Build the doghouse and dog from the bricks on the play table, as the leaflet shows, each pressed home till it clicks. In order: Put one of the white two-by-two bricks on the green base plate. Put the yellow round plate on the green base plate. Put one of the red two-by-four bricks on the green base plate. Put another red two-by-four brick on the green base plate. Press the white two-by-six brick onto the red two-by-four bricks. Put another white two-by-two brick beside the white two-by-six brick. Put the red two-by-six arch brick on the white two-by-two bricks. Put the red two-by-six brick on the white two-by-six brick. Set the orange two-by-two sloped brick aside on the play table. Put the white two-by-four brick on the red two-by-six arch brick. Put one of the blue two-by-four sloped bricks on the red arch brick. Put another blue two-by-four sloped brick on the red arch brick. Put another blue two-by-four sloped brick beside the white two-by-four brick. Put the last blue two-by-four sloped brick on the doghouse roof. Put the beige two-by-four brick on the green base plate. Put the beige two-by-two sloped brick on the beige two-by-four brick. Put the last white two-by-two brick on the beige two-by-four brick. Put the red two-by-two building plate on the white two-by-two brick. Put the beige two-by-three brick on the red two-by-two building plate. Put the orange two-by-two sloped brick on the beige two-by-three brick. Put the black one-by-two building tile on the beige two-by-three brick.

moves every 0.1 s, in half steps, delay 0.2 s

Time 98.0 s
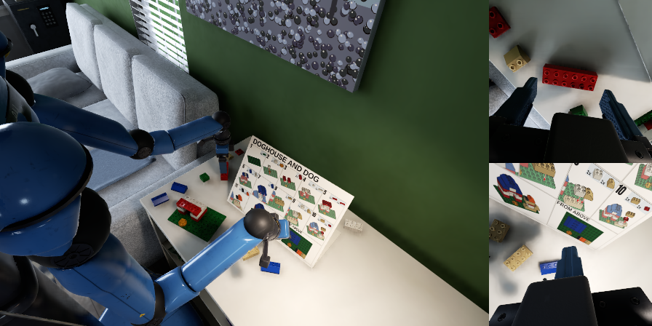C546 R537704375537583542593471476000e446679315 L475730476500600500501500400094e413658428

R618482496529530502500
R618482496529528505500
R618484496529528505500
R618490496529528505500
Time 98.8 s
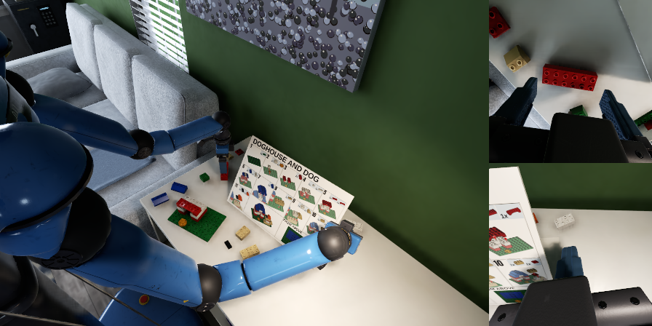C546 R584703373550567555577496436000e477669321 L475730476500600500501500400094e413658428

R516548496
R504526498501502498500
hold
hold
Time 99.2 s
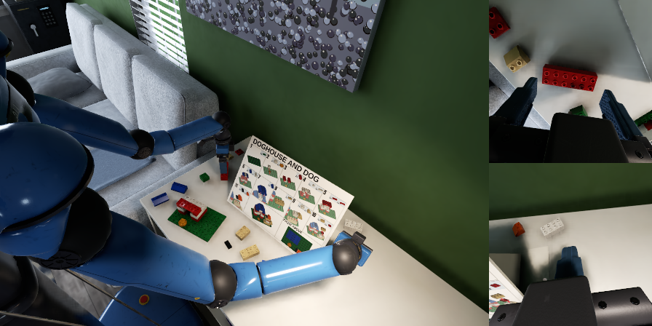C546 R590712372552564556573500432000e482667321 L475730476500600500501500400094e413658428

hold
L499512502
L499522502500498500500
L499526502
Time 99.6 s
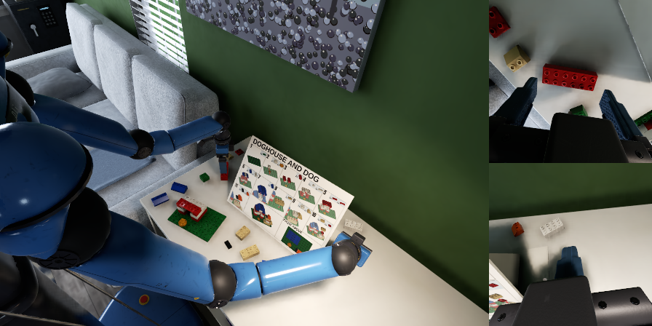C546 R590713372552564556573500432000e482667321 L475731476500600500501500400094e413657428

R500500500 L499526502
L499526502
L498522499
L500514500
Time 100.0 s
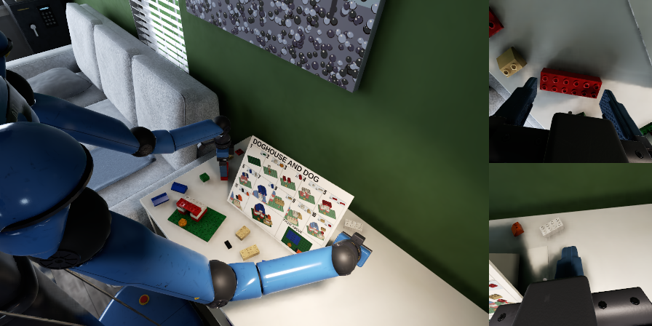C546 R590713372552564556573500432000e482667321 L475738476500600500502500400094e415655429

L500506500
L500502500
L500500500500500500460
L500498500500500500460
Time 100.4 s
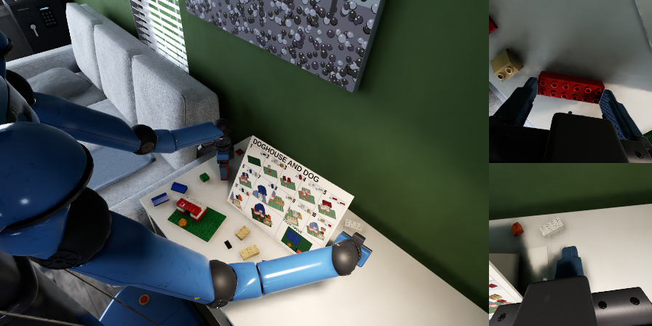C546 R590713372552564556573500432000e482667321 L475740476500600500502500400094e415655430

L498500499500500500460
hold
L500500500500500500460
L500500500500500500490
